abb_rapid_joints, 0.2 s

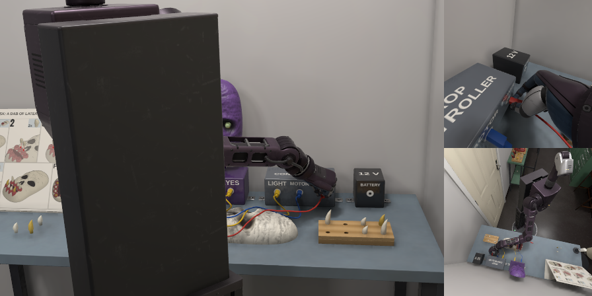R joints 36 14 112 82 -23 -37 24, 163 -649 849, 38 -36 -85, -68 -73 0, 1, tips 10 30 103, 13 48 105, 6 38 53, -8 36 48, -18 35 43. Torso joints 786. Base. Camera -813 347 1390, 79 -55 -28, -58 -81 -5
MoveAbsJ [35.5,14.0,111.8,82.4,-22.7,-36.7,23.7], vmax, fine, tool0;
g_MoveTo 0.6;
Set_thumb [10.1,29.9,103.4];
Set_index [13.3,47.9,105.4];
Set_middle [5.8,38.2,53.0];
Set_ring [-8.3,36.2,47.5];
Set_little [-18.4,35.1,43.2];
Set_torso [786.2];
Set_base [0.0,0.0,0.0];

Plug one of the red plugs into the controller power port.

MoveAbsJ [36.2,14.6,111.7,80.6,-23.8,-35.6,24.3], vmax, fine, tool0;
g_MoveTo 0.0;
Set_thumb [19.1,59.8,87.4];
Set_index [20.6,15.4,85.4];
Set_ring [-8.3,36.2,46.5];
Set_little [-18.2,35.1,43.2];
